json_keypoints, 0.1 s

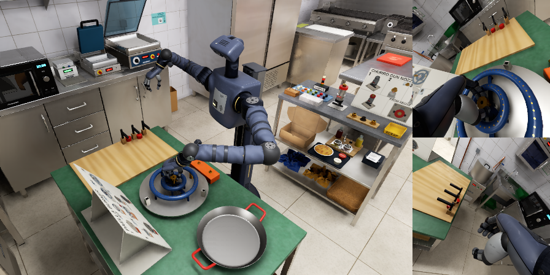R 361 -386 1098, 0 0 -100, 100 0 0, 36, tips 15 22 124, 21 72 125, 4 73 126, -13 73 122, -28 75 110. L 531 264 959, 0 1 -100, -58 81 1, 21, tips 18 -29 124, 24 -65 125, 6 -66 124, -10 -41 58, -21 -40 53. Base. Camera 854 1086 1819, -42 -69 -59, -86 51 2
{"right": {"points": [360.7, -386.5, 1217.7, 332.9, -386.2, 1097.7, 388.8, -386.4, 1097.7], "thumb": [14.7, 21.5, 124.2], "index": [21.2, 72.3, 125.2], "middle": [3.6, 72.7, 125.5], "ring": [-12.9, 72.8, 121.8], "little": [-27.9, 74.6, 109.7]}, "left": {"points": [531.1, 263.7, 1078.6, 518.6, 281.2, 958.7, 542.6, 247.7, 958.4], "thumb": [18.1, -29.3, 123.7], "index": [23.8, -64.5, 124.6], "middle": [6.4, -66.4, 124.4], "ring": [-9.7, -40.6, 58.4], "little": [-21.3, -39.9, 52.7]}, "base": [0.0, 0.0, 0.000]}

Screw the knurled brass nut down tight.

{"right": {"points": [361.7, -386.8, 1217.2, 333.8, -386.4, 1097.2, 389.6, -386.6, 1097.2], "thumb": [14.6, 21.6, 124.2], "index": [21.2, 71.7, 125.2], "little": [-27.8, 74.8, 109.7]}, "left": {"points": [533.3, 263.5, 1079.4, 529.6, 276.7, 959.5, 536.4, 251.2, 959.3], "thumb": [16.5, -48.0, 117.7], "index": [22.6, -55.8, 122.5], "middle": [6.2, -57.2, 121.3], "ring": [-9.8, -40.7, 58.3], "little": [-21.1, -40.4, 52.1]}}
